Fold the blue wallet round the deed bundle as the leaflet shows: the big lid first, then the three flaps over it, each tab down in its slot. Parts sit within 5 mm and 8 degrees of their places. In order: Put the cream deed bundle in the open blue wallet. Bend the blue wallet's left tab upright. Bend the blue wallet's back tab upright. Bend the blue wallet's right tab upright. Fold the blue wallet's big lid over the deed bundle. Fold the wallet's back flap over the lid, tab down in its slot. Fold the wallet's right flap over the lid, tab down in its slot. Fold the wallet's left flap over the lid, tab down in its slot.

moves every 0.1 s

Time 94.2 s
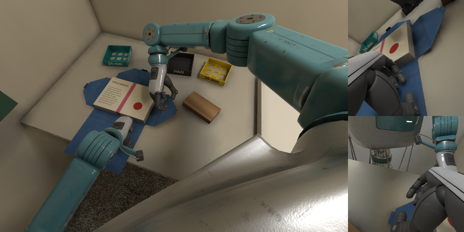C560 R496620330539587468445494417017t517524606i517568607m506544573e540559332 L460637308500600505500505400011t517472606i518434608m506457574e421604221 E471560

R510498500504531511500t500502499i500498499m501500500e572498503
R507498500505532511500t500501500i500501500m500500501e568497496
R506500500506532510500m500500501
R506501500508531509500t500500501
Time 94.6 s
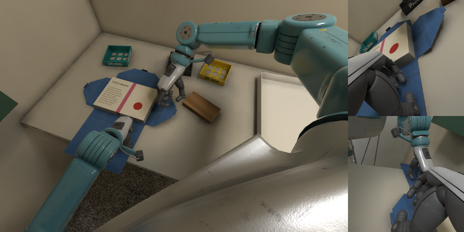C560 R498620330509593466415490449016t517525606i517569607m506543574e569558331 L460637308500600505500505400011t517472606i518434608m506457574e421604221 E471560

R505503500509531508500 Lt501500501
R504504500509531507500
R503505499509530506500
R502505499509525505500
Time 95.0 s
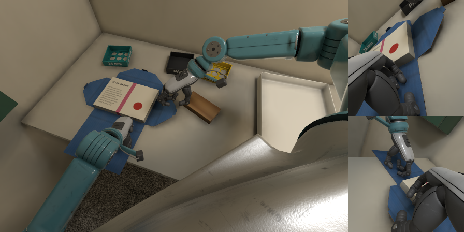C560 R499622330488597480402486489017t517525607i517569607m506543574e589555323 L460637308500600505500505400011t517472606i518434608m506457574e421604221 E471560

R501504500508520503500e518488492
R501504500507519502500e511488496
R500505499506517502500e509495495
R500506498505515502500e508507492
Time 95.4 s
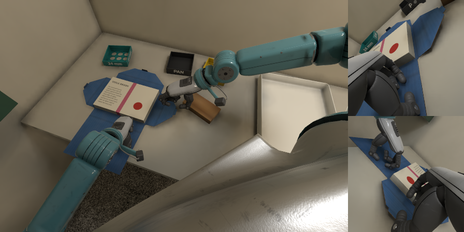C560 R499624330481598494403482514017t517525607i517569607m506543574e596551320 L460637308500600505500505400011t517472606i518434608m506457574e421604221 E471560

R499507499505514501500e508516489
R499506501505514500500e507521487
R500508502505514500500e506523486 Li500500499
R500515502504510501500e502523488
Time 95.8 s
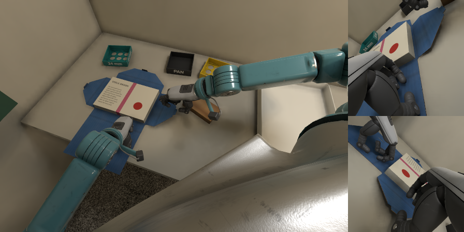C560 R499627330481598505407480531017t517525607i517569607m506543574e599559315 L460637308500600505500505400011t517471606i518434607m506457574e421604221 E471560

R499517502503506501500
R500510502 Lt500501502i500500501
R500503501 Li500500501
hold
hold
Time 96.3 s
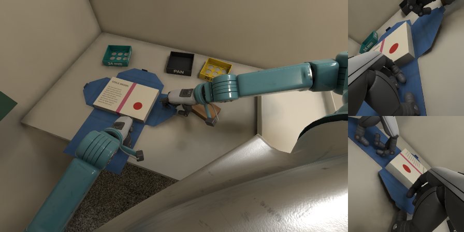C560 R499630330480598507408479534017t517525607i517569607m506543574e598564313 L460637308500600505500505400011t517472606i518434608m506457574e421604221 E471560

R499510500500500501500
R497518500500500502500
R496515501501500503500
R495507503502500503500
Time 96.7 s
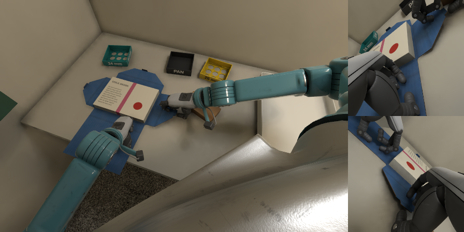C560 R498636330478597508409476534017t517525607i517569607m506543574e597568311 L460637308500600505500505400011t517472606i518434608m506457574e421604221 E471560

R495503502500500499500 Lt501501502
R496504502498500494500
R496504502496500490500
R498504502495500488500
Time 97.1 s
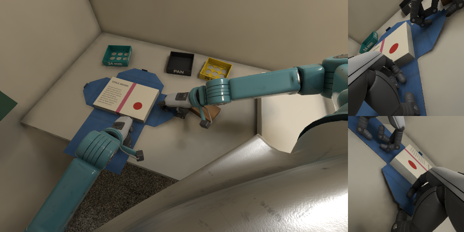C560 R496636331484599506408483534017t517524606i517569607m506543574e594568314 L460637308500600505500505400011t517472606i518434608m506457574e421604221 E471560

R499503502495500487500i499501501
R499502501496500488500
R498501501497500490500
R496501502497500493500i499502502
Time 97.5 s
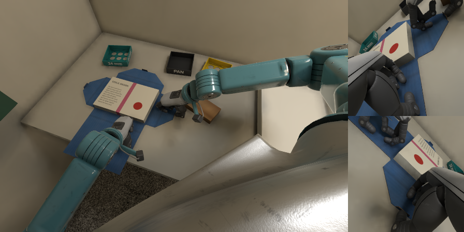C560 R496637331501600500406501535017t517524607i517569607m506543574e588567319 L460637308500600505500505400011t517472606i518434608m506457574e421604221 E471560

R495500502498500495500
R495500502499500497500t500500499
R494501502i499503502
R493502503500500502500
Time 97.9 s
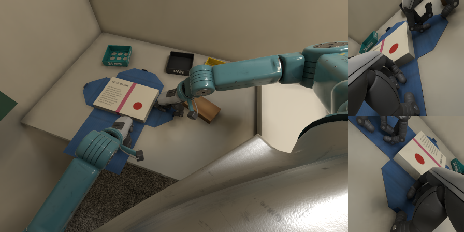C560 R495637332506600498406506535018t517523607i517568607m506543574e584567321 L460637308500600505500505400011t517472606i518434608m506457574e421604221 E471560

R493502503502500506500
R496503502503500508500t500501499
R498503501503500507500i499503502
R500502500502500505500
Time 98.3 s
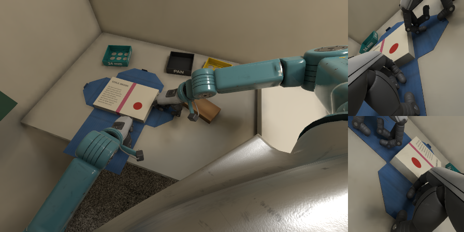C560 R492637333496600501406496535017t517524605i517570608m506543574e586569319 L460637308500600505500505400011t517472606i518434608m506457574e421604221 E471560

R502498500500500500500i499502501
R504493499499500497500
R506484498t500500501i500500499
R509479497500500501500i500498498
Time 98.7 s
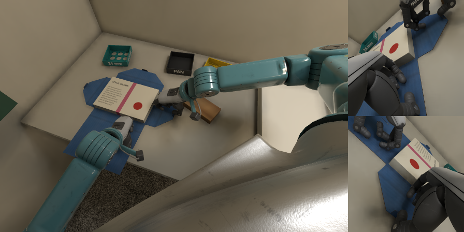C560 R494633332497600501406497535018t517525605i516571609m506543574e588566319 L460637308500600505500505400011t517472606i518434608m506457574e422604221 E471560

R506485498
hold
hold
R500500501
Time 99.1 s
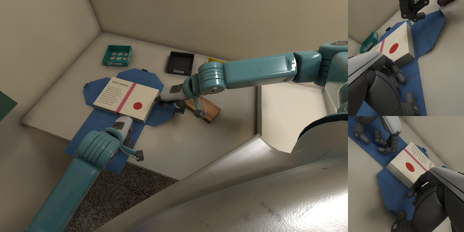C560 R496629331496600501406496535017t517525606i517570607m506543574e591564319 L460637308500600505500505400011t517472606i518434608m506457574e422604221 E471560

hold
hold
hold
R500490504500502500500 L497495497502501500500t501505502i500496500
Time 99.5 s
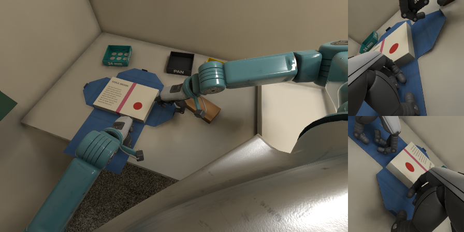C560 R496629331496600501406496535017t517525606i517570607m506543574e591564319 L460637308500600505500505400011t517472606i518434608m506457574e421604221 E471560

R502478510500505500500e503487503 L493485494504504500500t501511503i499491500
R504472520500508501500 L486476488506506499500t498514501i498488499
R505472529500509501500 L478475482508508499500t497509499e466489475
R506474535500510501500 L471479477510509499500t498503499e459484464
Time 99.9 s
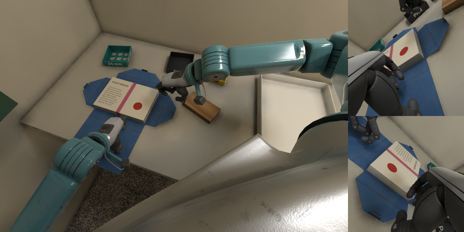C560 R497619339495600502411495544017t517525606i517570607m506543574e592558320 L454629303501599513491513401030t516485608i516423607m506457574e412602214 E471560

R507476539501511500500 L467483474510510499500i500499500
R507480536501511500500 L466489473510510498500
R506483532500510501500 L467495475510510498500
R505487528500509501500 L469501478510510497500
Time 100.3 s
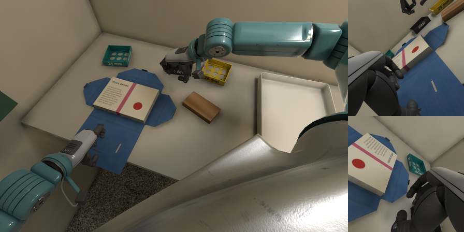C560 R500610355495600503419494558017t517525606i517570607m506543574e593554321 L440623293506596528477528407030t516484608i516422607m506457574e395590194 E471560

R504491523501508500500 L474507482509509497500
R502496512501505500500 L482514490508507498500
L490517497506505498500
R500500500 L495512499
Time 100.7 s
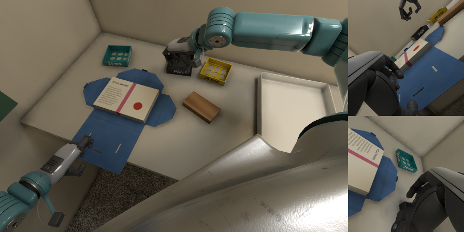C560 R501607361494600504424493564017t517525606i517570607m506543574e592554322 L432628288513592538469540414030t516484608i516422607m506457574e388580185 E471560

L498504500501501500500
hold
L500500501500500500500
hold
L501500500
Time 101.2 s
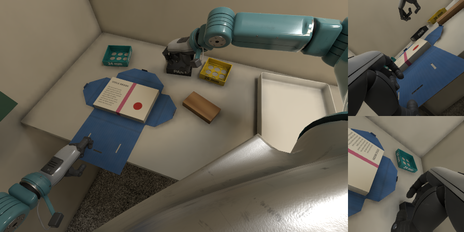C560 R501607361494600504423493564017t517525606i517570607m506543574e592554322 L431629288514591538468541414030t516484608i516422607m506457574e387579185 E471560

hold
L500500500
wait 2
Rt504501502i500503502m500500501
Rt525514503i499520508m499499515
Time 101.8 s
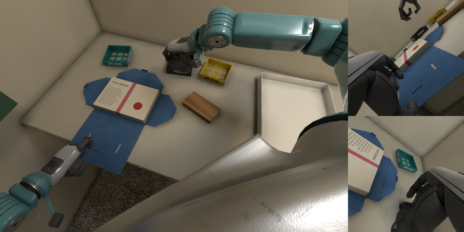C560 R501607361494600504423493564017t518525606i517570608m506543575e592554322 L431629288514591538468541414030t516484608i516422607m506457574e387580185 E471560

Rt544533496i502548505m498529545
Rt544551482i504562491m497582543
Rt523558470i507547485m499602513
Rt495551469i508523487m500576486
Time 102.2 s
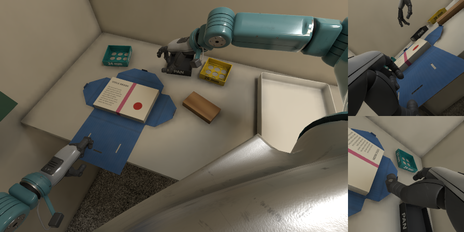C560 R501607361494600504423493564036t570573594i520633606m503616625e592554322 L431629288514591538468541414030t516484608i516422607m506457574e387580185 E471560

Rt488530481i506508493m501533482
Rt495510493i504502498m501507494
Rt498497505i503494506m500481511
Rt492489513i503486512m500425514
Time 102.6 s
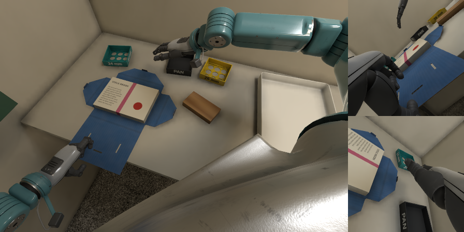C560 R501607361494600504423493564025t561600577i527639602m504642611e592554322 L431629288514591538468541414030t516484608i516422607m506457574e387580185 E471560

Rt482483517i502475518m501398477
Rt475482513i502481513m501421443
Rt481488506i501488507m501467445
Rt489494501i500492504
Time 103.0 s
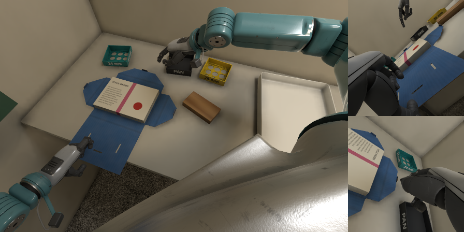C560 R501607361494600504423493564000t536582594i529615619m505540572e592554322 L431629288514591538468541414030t516484608i516422607m506457574e387580185 E471560

Rt498498501m500501493
Rt500498501m500500497
Rt500498500
Rt500498500 Le507507496
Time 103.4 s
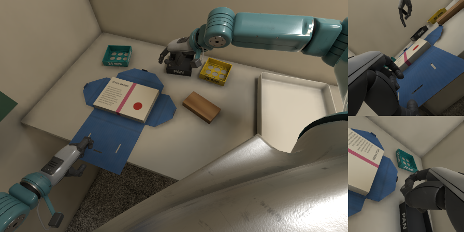C560 R501607361494600504423493564000t533579595i529610621m505540564e592554322 L431629288514591538468541414030t516484608i516422607m506457574e387580185 E471560

Le513513493
Le515515492
Le516514493
hold
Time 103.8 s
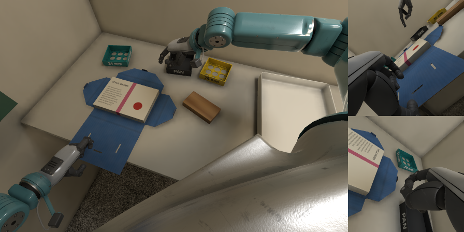C560 R501607361494600504423493564000t533578595i529610621m505540564e592554322 L431629288514591538468541414030t516484608i516422607m506457574e393585182 E471560

Rt499500500
hold
hold
L500512499502500499500
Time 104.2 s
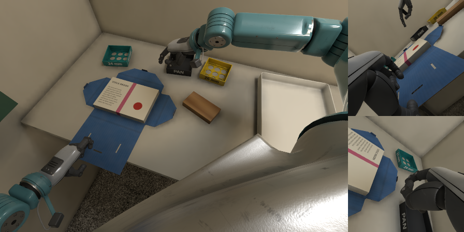C560 R501607361494600504423493564000t532578595i529610621m505540564e592554322 L431630288514591539468541415030t516484608i516422607m506457574e394586182 E471560

L501523499503500499500
L501524502502500499500
L502518506
L503510509
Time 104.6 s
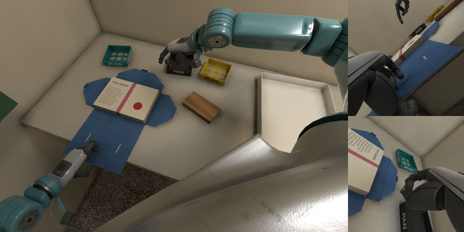C560 R501607361494600504423493564000t532578595i529610621m505540564e592554322 L432639290515590541469544416030t516484608i516422607m506457574e395588183 E471560

L505505511
L504500511
L503496509
L502481506e504505501
